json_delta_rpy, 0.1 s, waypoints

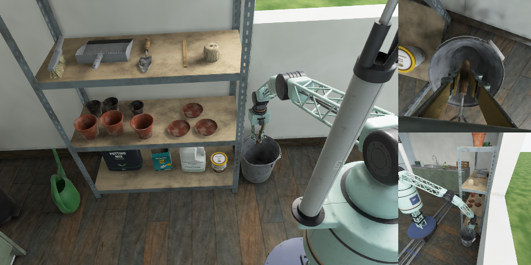R 903 140 320, -12 -2 -99, 16 -99 0, 26. Camera -418 487 1841, 68 2 -73, -2 -100 -5

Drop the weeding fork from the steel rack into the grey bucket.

{"arm": {"position": {"x": 0.4, "y": 0.0, "z": -45.4}, "rotation": {"roll": 0.1, "pitch": -0.1, "yaw": -0.3}, "grip": 0.00}}
